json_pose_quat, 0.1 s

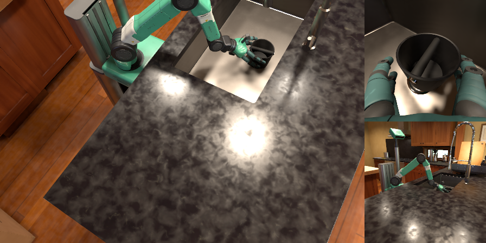R 561 362 763, 63 54 -56, 65 -76 -1, 126, tips 19 -74 147, 18 74 147, -18 74 147, -18 -74 147. Camera 848 -600 1991, -30 34 -89, 85 52 -9
{"arm": {"position": [0.561, 0.362, 0.763], "rotation": [0.165, -0.829, -0.304, -0.440], "gripper": 0.126, "thumb": [0.019, -0.074, 0.147], "index": [0.018, 0.074, 0.147], "middle": [-0.018, 0.074, 0.147], "ring": [-0.018, -0.074, 0.147]}}

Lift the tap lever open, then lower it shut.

{"arm": {"position": [0.547, 0.348, 0.787], "rotation": [0.172, -0.834, -0.304, -0.427], "middle": [-0.018, 0.075, 0.147], "ring": [-0.018, -0.075, 0.147]}}
